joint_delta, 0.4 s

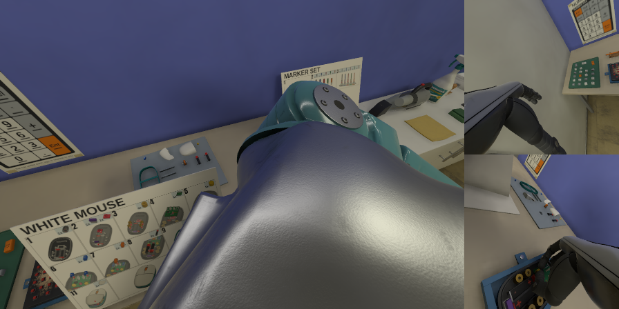R joints -66 -2 34 125 51 -28 -23, 63 -412 837, 0 0 -100, 94 -35 0, 0, tips 17 35 106, 20 54 108, 6 45 63. L joints 21 79 19 113 80 -93 19, 399 459 1240, 0 0 -100, -100 0 0, 96, tips 15 12 123, 21 -106 124, 4 -106 125. Torso joints 404. Base. Head -69 51. Camera 66 -71 1454, 23 -59 -78, -93 -36 0

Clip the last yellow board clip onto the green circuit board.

R500499500500499500500506t501497500i499508500m500498507
